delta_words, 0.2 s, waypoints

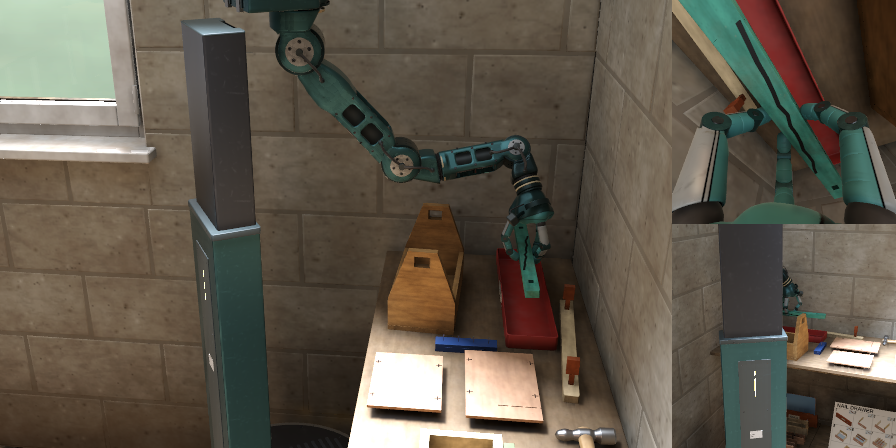R 441 784 1686, 5 100 -1, -36 3 93, 34, tips 0 -24 150, 26 15 152, -19 11 150. Base. Camera 921, -1 38 92, 100 1 0

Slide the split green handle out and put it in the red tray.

R right 7 away 6 tipaway 1 tipleft 1 close 15t500503498i486492495m507496497 B500500500
